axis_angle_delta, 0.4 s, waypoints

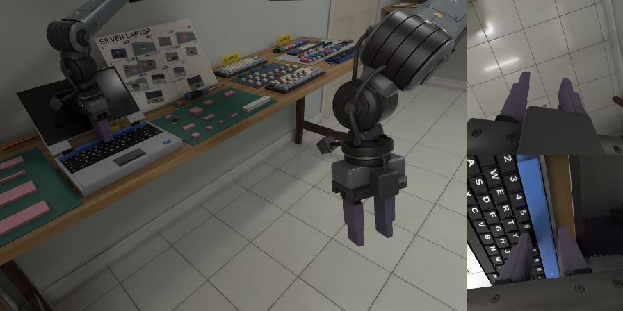R 573 -433 38, 0 0 -100, -26 -97 0, 36. L 646 333 69, 21 22 -95, 72 -69 0, 41. Base. Camera 1020 337 446, -69 -47 -55, -51 86 -8

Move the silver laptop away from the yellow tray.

right position: -0.1 -0.1 5.4; rotation: -0.13 -0.99 0.05 1.5; gripper: 4.1
left position: 0.0 0.0 0.0
base: 0.0 0.0 0.0
